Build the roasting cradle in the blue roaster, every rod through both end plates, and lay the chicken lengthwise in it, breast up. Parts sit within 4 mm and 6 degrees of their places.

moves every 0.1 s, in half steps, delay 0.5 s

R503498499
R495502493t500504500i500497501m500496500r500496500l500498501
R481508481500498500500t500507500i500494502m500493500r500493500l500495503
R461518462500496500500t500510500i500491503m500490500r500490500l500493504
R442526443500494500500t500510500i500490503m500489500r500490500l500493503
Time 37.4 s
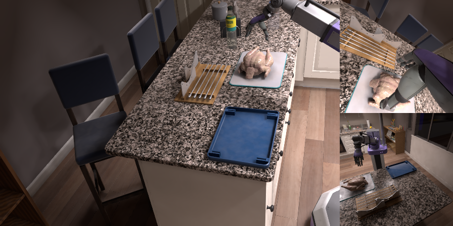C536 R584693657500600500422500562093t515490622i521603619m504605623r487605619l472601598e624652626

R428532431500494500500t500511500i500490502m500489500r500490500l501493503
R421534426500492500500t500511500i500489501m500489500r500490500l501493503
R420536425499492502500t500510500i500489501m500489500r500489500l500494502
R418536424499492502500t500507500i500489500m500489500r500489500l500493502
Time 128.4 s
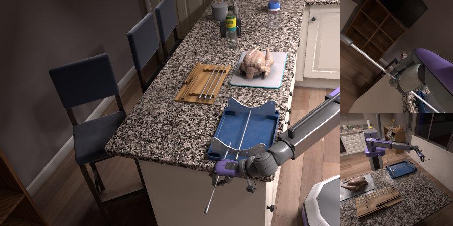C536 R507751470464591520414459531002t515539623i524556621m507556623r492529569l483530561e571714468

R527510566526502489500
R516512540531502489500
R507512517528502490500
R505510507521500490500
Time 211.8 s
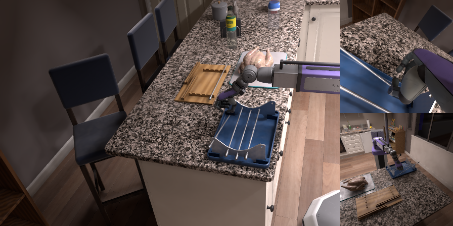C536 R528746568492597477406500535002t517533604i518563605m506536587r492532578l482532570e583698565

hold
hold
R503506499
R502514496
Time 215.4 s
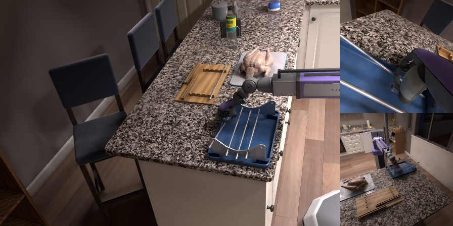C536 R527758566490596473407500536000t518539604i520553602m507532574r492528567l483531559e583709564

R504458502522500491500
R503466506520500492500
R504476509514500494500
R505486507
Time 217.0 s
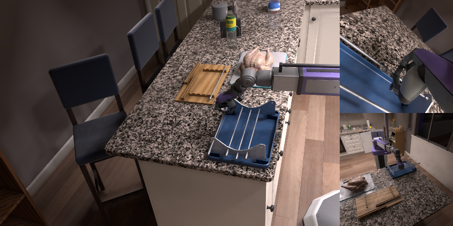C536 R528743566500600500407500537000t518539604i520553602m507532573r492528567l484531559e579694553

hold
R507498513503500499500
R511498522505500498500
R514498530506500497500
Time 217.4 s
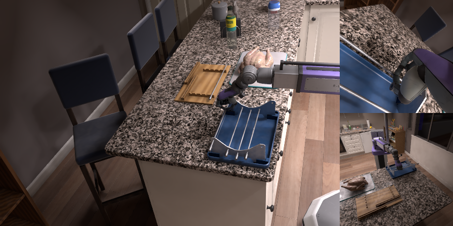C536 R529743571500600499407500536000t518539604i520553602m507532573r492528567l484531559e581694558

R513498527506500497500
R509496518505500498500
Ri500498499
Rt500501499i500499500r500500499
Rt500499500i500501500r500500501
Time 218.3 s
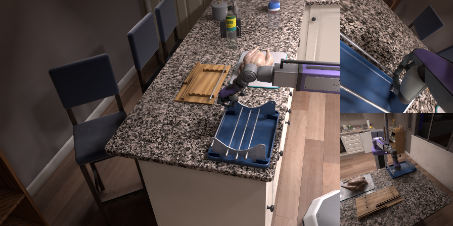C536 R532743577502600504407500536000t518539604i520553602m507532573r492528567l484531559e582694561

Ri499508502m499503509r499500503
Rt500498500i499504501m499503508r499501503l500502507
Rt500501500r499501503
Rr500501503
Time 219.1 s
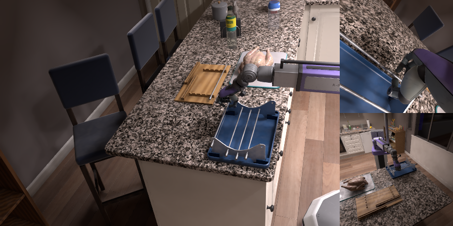C536 R532743577502600504407500536003t518531604i519563605m506535583r492529572l482531565e582694561

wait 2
R502482501
R502464501
R503446499
R503438499
R501440498
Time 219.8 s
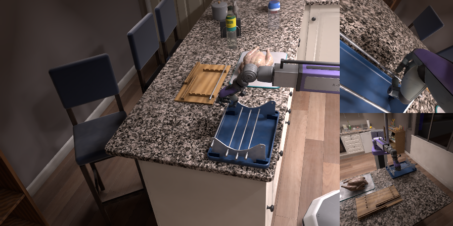C536 R532743577502600504407500536002t518533604i519563605m506536586r492531578l482532571e582694561

R501450498
R503470499
hold
R502496501
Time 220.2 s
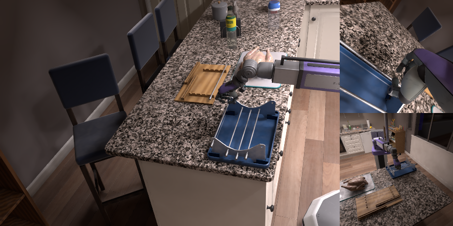C536 R532734577502600504407500537002t518533604i519563605m506536586r492531578l482532571e582687560

hold
hold
Rt500499501i499501502m500501501
Rt500492508i499510510m499506511
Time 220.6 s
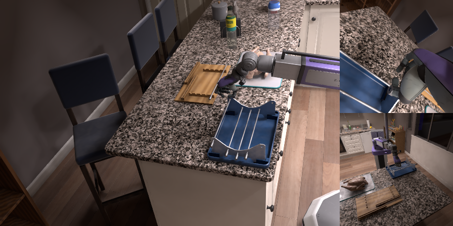C536 R532728576502600504407500536002t518533604i519563605m506536586r492531578l482532571e582681560

Rt501480515i500524515m499520526
Rt499467516i504533511m499547533
Rt500470510i503527504m501555524
Rt497478503i504516500m501542510
Rt498489500i503507499m501526501
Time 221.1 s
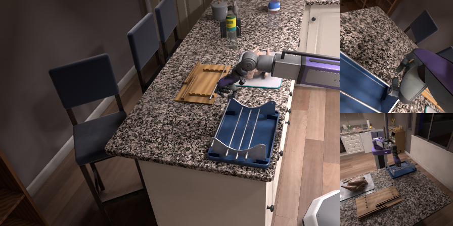C536 R531728576502600504407500536006t518531606i518566609m506537590r492531578l482532571e582681560

hold
Rt499498500
R503500511t499504500i501497501m500496499
R502504530t499508500i500494502m500491500
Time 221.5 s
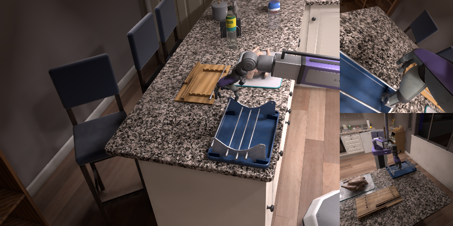C536 R531728576502600504407500536087t517495622i521601620m506593624r492531578l482532571e582681560

R501510559t500510500i500491503m500489500
R497514589497500501500t500510500i500490503m500489500
R496518608t500511500i500490502m500489500
R495520619t500511500i500490501m500489500
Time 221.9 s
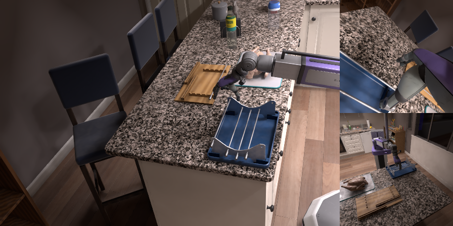C536 R531728577502600504407500536093t515491622i524603619m506604623r492531578l482532571e582681561

R496520622499502502500t500509500i500490501m500489500
R498522623t500507500i500489500m500489500
R498522623t500505500i500489500m500489500
R498520623499500502500t500505500m501490500
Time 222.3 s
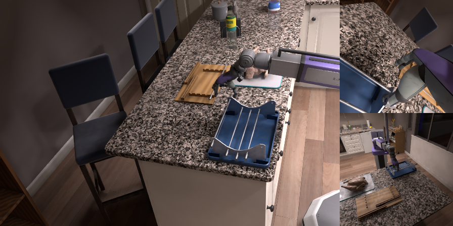C536 R531730589502600503407500536074t515503622i524593622m506591623r492531578l482532571e581683569

R497520624t500506500i500492500m501490500
R497522624t500508500i500491500m500494500
R497520620499502502500t500508500m500494500
R497518615t500508500i500493500m500496500
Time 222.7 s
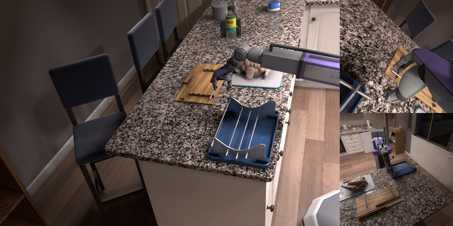C536 R529735615501600502407500537047t515515622i523577623m506575623r492531578l482532571e577687594

R497516602t500509500
R498514578500500500500t500506500i500497500
R500506547i500499500
R502500521t500505498i500497499m500497499r500499498l501500499
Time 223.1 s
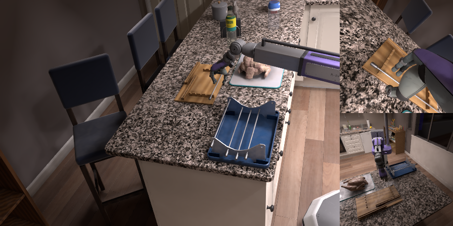C536 R528740639501600501407500537028t515523622i524567623m506565623r492531578l482532571e575691616

Rt500502500i500499500m500500499r500500499l501500500
Rt500501500
Rm500501500
hold
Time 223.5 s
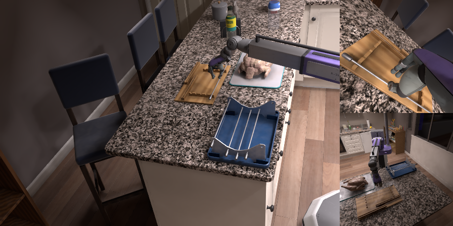C536 R527743655501600500407501537017t515531623i524563623m507562623r492531578l482532571e573693632

hold
hold
R502498496
hold
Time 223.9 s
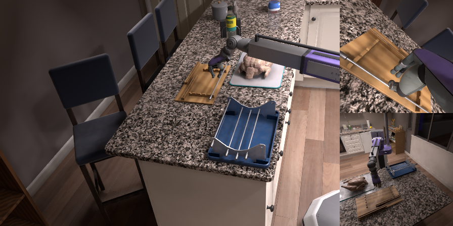C536 R527743656500600500407500537014t515533622i524562623m507562622r492531578l482532570e573693632

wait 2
R504516500
R504534500
R504550500
R503554499
R503548499
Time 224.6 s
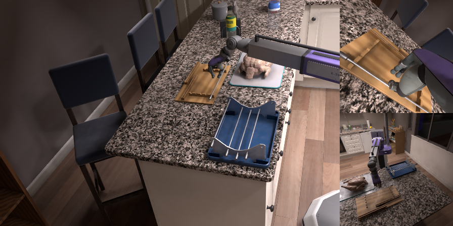C536 R526743655500600500407500537014t515533622i524562623m507562623r492531578l482532570e572693632

R503540499
R503522499
hold
hold
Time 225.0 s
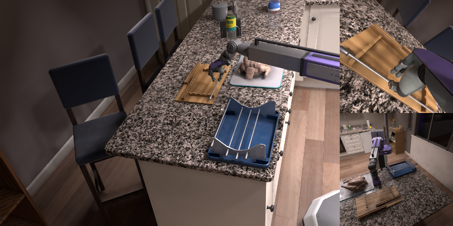C536 R527751655500600500407500537014t515533622i524562623m507562623r492531578l482532570e573701632

Rt500502500i500498500m500499501
Rt500505500i500495499m500496500
Rt500505500i500495499m500495500
Rt500505500i500495499m500494500
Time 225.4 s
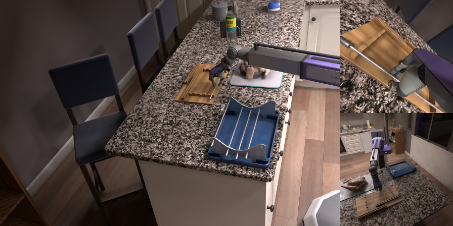C536 R527757655500600500407500537014t515533622i524562623m507562623r492531578l482532570e573706632

Rt500505500i500495499m500495500
Rt500501500i500499500m500499500
Rt500505497i499498499m499498498r500499498l500500499
Rt500506497m499497498r500499496l501499497
Rt500507497i499496499m500496498l501499496
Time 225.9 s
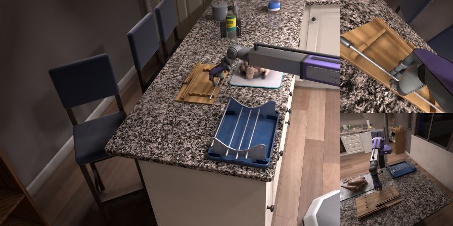C536 R527757655500600500407500537007t515537622i524558622m507559623r492531578l482532570e573706632

Rt501506498r500499496l502499496
Rr500499496l501500497
Rr500499496l501500497
Rr500499496
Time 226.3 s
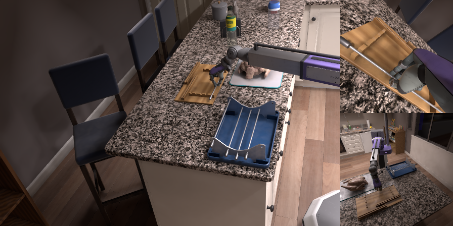C536 R527757655500600500407500537003t515538622i524557622m507557623r492531578l482532570e573706632

Rr500499496l501500498
hold
hold
R502480501
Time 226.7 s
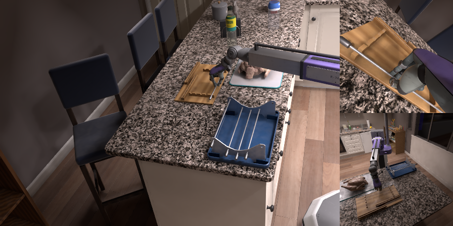C536 R527757655500600500407500537002t515539622i524556622m507557623r492530573l483531565e573706632

R502462501
R503444499
R503436499
R503422499
R502410496
R502406479
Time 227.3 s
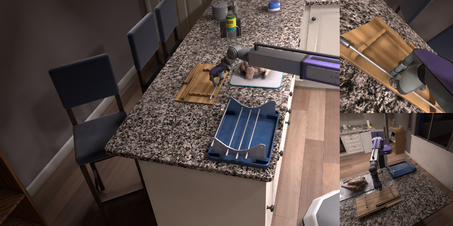C536 R527757655501600500407500537002t515539622i524556621m507556623r492529569l483530562e573705632

R503408454501500503500
R505432421
R505454395502500505500
R505474381
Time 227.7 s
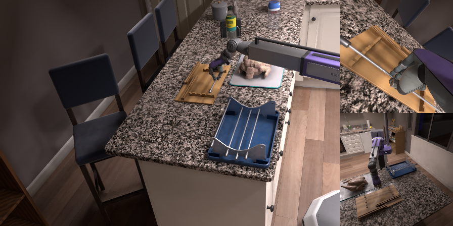C536 R527745655500600500407500537002t515539622i523556621m507556623r492529569l483530562e573695632

R506480379502500505500
R506482379500500504500
R506482379500500504500
R505482377500498504500
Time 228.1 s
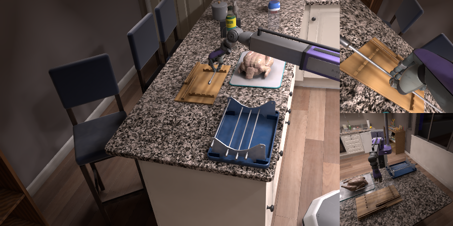C536 R527727645499600501407499537002t515539622i523556621m507556623r492529569l483530562e575680619

R506482379502498505500
R505484381
R506484379502500505500
R506488379
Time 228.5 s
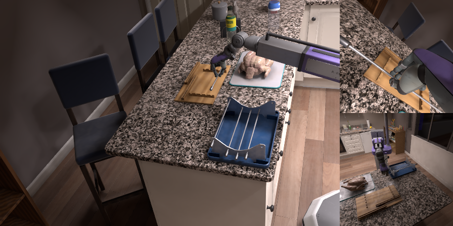C536 R528724624496600502407496538002t515539622i523556621m507556623r492529569l483530562e578679603

R507490378500500504500
R506492379500498504500
R506492379502498505500
R506494379
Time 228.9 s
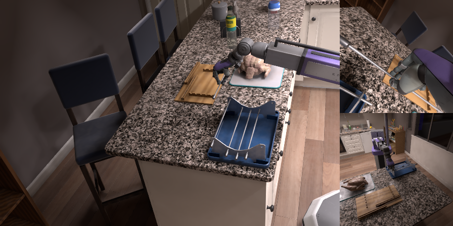C536 R528721601493600503407492537002t515539622i523556621m507556623r492529569l483530562e581678581

R505496381500500504500
R506500379500500504500
R506502379502500505500
R504502378502498505500
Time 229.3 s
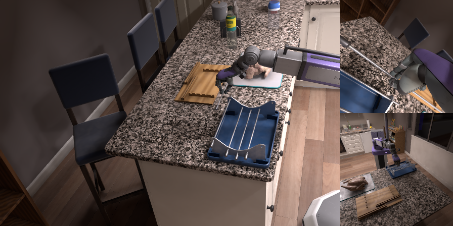C536 R529720577490599504408489537002t515539622i523556621m507556623r492529569l483530562e585678561

R504502378500498504500
R506502379500498504500
R506502379500500504500
R506502384500500504500
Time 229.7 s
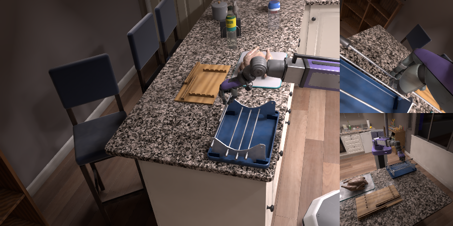C536 R530719554487599505408486537002t515539622i523556621m507556623r492529569l483530562e588678541

R504502392500500504500
R505502412
R503500437
R503500468499498502500
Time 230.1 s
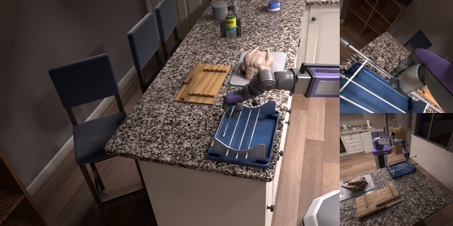C536 R530720530484598507408483536002t515539622i523556621m507556623r492529569l483530562e590680521

hold
R502498501
hold
hold
